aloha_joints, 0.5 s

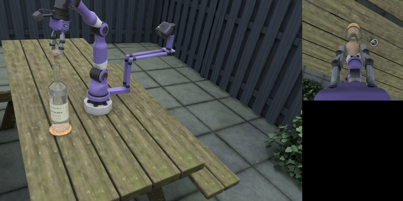R joints 59 -6 64 1 109 -1, 126 -212 392, 12 -20 -97, -86 -51 -1, 30. Camera 1058 -337 733, -73 46 -51, 46 88 14
[1.037, -0.104, 1.110, 0.019, 1.903, -0.021, 0.37]

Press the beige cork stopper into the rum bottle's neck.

[1.035, -0.107, 1.152, -0.022, 1.855, 0.027, 0.25]
